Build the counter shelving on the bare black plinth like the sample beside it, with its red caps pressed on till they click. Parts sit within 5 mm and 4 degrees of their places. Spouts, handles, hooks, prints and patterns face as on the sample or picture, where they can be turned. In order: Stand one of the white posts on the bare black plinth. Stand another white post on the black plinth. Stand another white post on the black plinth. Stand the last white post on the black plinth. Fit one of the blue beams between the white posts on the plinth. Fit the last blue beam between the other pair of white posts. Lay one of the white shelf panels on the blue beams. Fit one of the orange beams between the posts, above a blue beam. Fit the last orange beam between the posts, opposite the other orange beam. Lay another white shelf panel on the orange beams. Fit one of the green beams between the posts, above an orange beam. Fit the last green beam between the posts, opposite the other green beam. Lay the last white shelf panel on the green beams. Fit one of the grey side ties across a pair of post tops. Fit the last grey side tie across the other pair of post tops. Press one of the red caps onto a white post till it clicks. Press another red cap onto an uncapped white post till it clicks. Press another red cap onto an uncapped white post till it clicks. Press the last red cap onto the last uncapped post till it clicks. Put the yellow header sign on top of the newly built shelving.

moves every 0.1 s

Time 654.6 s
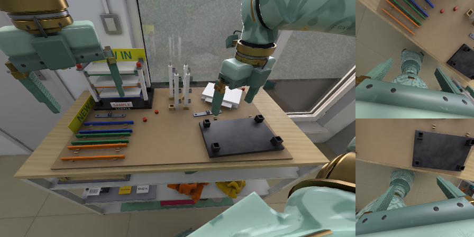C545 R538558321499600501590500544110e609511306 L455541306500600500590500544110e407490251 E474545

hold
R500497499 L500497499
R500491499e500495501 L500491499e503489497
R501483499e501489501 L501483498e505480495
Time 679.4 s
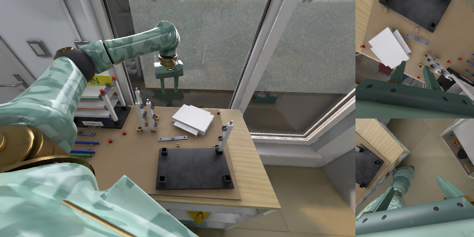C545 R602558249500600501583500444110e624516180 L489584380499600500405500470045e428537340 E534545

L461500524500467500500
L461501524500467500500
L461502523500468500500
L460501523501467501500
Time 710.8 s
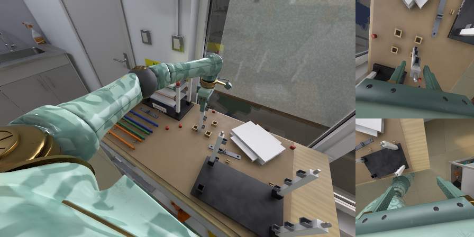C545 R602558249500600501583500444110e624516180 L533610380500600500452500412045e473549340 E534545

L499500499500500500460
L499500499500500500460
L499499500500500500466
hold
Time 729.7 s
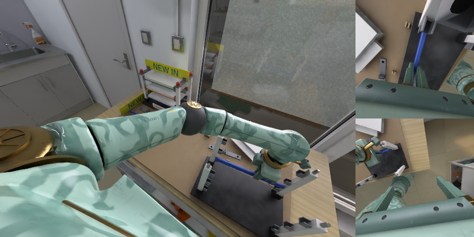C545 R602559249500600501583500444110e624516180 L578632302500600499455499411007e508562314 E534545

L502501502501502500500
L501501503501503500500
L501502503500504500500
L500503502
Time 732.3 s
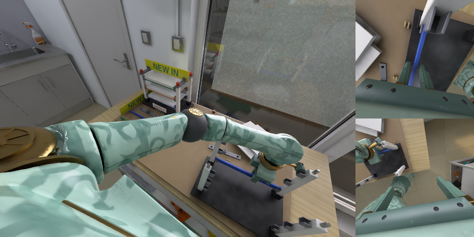C545 R602559249500600501583500444110e624516180 L579638304500600500450500413024e509565311 E534545

L498474502
L496469506
L490467516
L483467526
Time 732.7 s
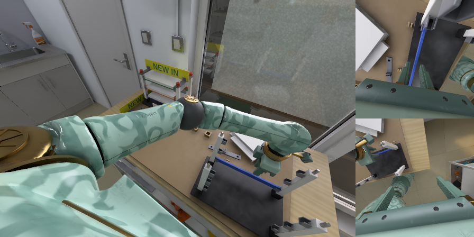C545 R602559249500600501583500444110e624516180 L577625307500600500450500413024e505558318 E534545

L477471535
L474475541500501500500
L472478542
L471481542500501501506
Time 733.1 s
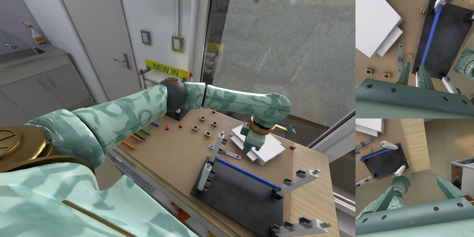C545 R602559249500600501583500444110e624516180 L566614324501600500449501414024e494552330 E534545

L470482542
L469484541
L467486540
L465489539
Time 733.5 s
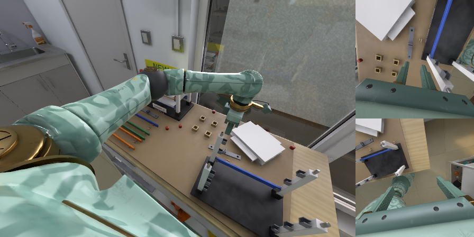C545 R602559249500600501583500444110e624516180 L552606343500600500449500414030e480548338 E534545

L463491537500501500500
L461493536
L459496535
L458498534
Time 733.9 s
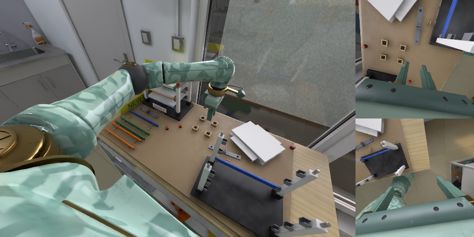C545 R602559249500600501583500444110e624516180 L535604359500600500448500415030e464547342 E534545

L458499533500501501500
L457500533
L456503532
L455506530500500500500
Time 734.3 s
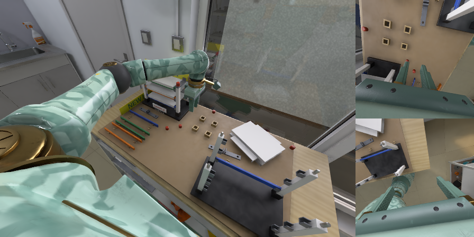C545 R602559249500600501583500444110e624516180 L516604373500600500447500415030e450548343 E534545

L454510527500501500500
L455513525
L455517523
L455520522
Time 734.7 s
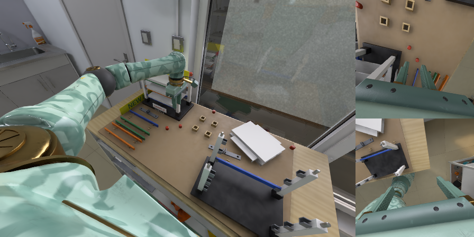C545 R602559249500600501583500444110e624516180 L495610385500600500446499416030e438551342 E534545

L456523518
L455527516500501500500
L456529514
L458530513
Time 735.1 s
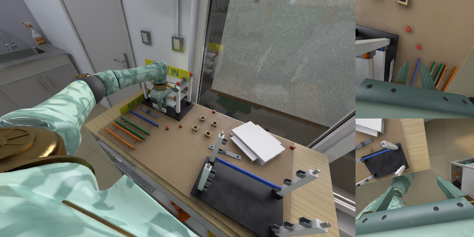C545 R602559249500600501583500444110e624516180 L476622392499600499445499416030e429555339 E534545

L459531512
L461531512501501500500e491508496
L467530510
L473526508
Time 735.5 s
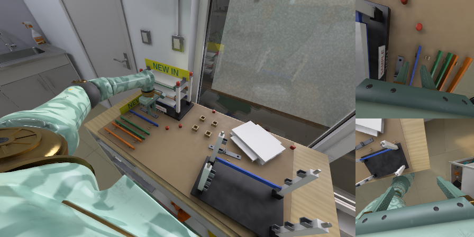C545 R602558248500600501583500444110e624516180 L459635397499600499444499417030e426559337 E534545

L482520505
L491514502
L495511501
L497510501
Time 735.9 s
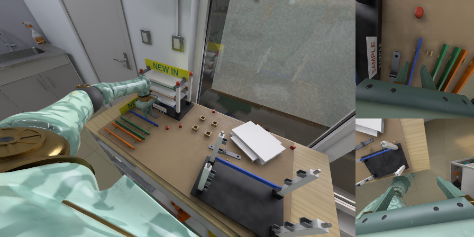C545 R602558249500600501583500444110e624516180 L453642398499600500444499417030e427562336 E534545

L497509501
L497508501
L498505500
hold
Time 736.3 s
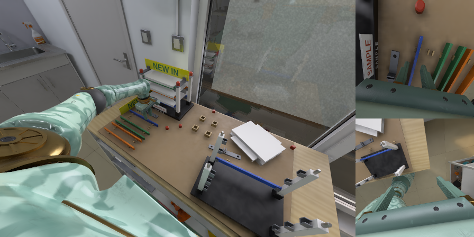C545 R602558249500600501583500444110e624516180 L452646399499600500444499417030e429564336 E534545

hold
hold
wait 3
L500506500
L500514500
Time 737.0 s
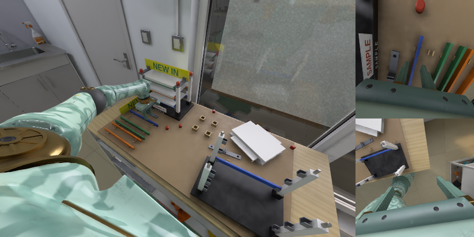C545 R602558249500600501583500444110e624516180 L452647399499600500444499417030e429565336 E534545

L501517499
L500516499
L500514500
L500511500
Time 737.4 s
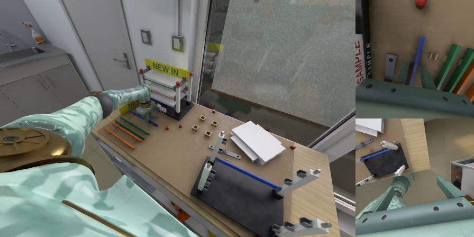C545 R602558249500600501583500444110e624516180 L452654398499600499444499417030e434569336 E534545

L500506499
hold
L499500500
L500500500500500500470
